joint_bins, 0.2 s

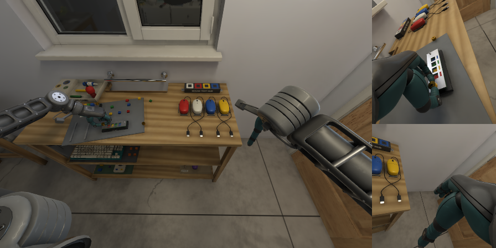R joints 97 16 -84 91 -119 88 -106, 578 39 236, 0 0 -100, 100 0 0, 96, tips 15 -12 123, 21 106 124, 4 106 125, -13 107 122. L joints 89 119 -108 89 130 -56 -75, 268 674 28, 0 -1 -100, -88 47 -1, 5, tips 18 -31 106, 18 -59 108, 7 -45 63, -10 -43 56. Torso joints 389. Camera 216 49 626, 46 40 -80, 66 -76 0

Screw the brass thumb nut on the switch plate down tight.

128 128 128 128 128 128 128 255 128 128 128 128 128 128 128 128 128 128 128 128 135 100 122 94 134 71 55 0 128 127 128 128 129 128 128 128 128 128 128 128 128
